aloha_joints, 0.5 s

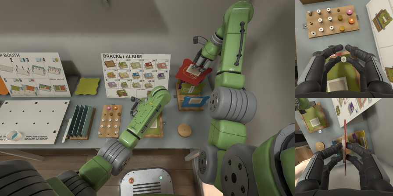R joints 18 16 88 13 78 -153 76, 571 -298 319, 9 20 -98, 92 -39 0, 2, tips 18 -8 145, 18 10 146, -18 10 146, -18 -8 146. L joints -40 3 42 53 22 -140 -111, 474 34 78, 16 52 -84, 96 -29 0, 4, tips 18 11 145, 18 -9 145, -18 -14 146, -18 14 146. Torso joints 760. Base. Head -5 57. Camera 104 -8 793, 54 -5 -84, -9 -100 0
[-0.696, 0.045, 0.732, 0.929, 0.377, -2.442, -1.936, 0.03, 0.018, 0.011, 0.145, 0.018, -0.009, 0.145, -0.018, -0.014, 0.146, -0.018, 0.014, 0.146, 0.310, 0.281, 1.539, 0.219, 1.367, -2.672, 1.318, 0.02, 0.018, -0.008, 0.145, 0.018, 0.010, 0.146, -0.018, 0.010, 0.146, -0.018, -0.008, 0.146, 0.760, 0.000, 0.000, 0.000, -0.088, 0.994]

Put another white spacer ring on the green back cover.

[-0.695, 0.053, 0.712, 0.925, 0.359, -2.412, -1.950, 0.00, 0.018, 0.009, 0.144, 0.018, -0.007, 0.144, -0.018, -0.005, 0.143, -0.018, 0.006, 0.143, 0.310, 0.281, 1.540, 0.219, 1.368, -2.672, 1.318, 0.00, 0.018, 0.011, 0.135, 0.018, -0.019, 0.129, -0.018, -0.022, 0.127, -0.018, 0.022, 0.128, 0.760, 0.000, 0.000, 0.000, -0.088, 0.994]
